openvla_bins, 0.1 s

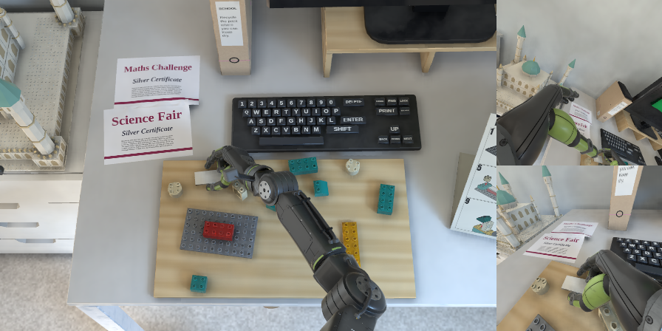R -86 22 1492, -64 38 67, -10 -90 42, 23, tips 16 20 124, 15 72 126, 6 43 74, -10 40 66, -21 39 60. L -452 -39 1143, 86 -21 47, 43 79 -44, 96, tips 15 12 123, 21 -106 124, 4 -106 125, -13 -107 122, -28 -104 102. Base. Camera 1395, -5 -41 -91

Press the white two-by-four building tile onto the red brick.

128 128 128 128 128 128 45 128 129 128 128 126 128 128 128 128 128 128 128 128 128 128 128 128 128 128 128 128 255 128 128 128 128 128 128 128 128 128 128 128 128 128 128 128 128 128 128
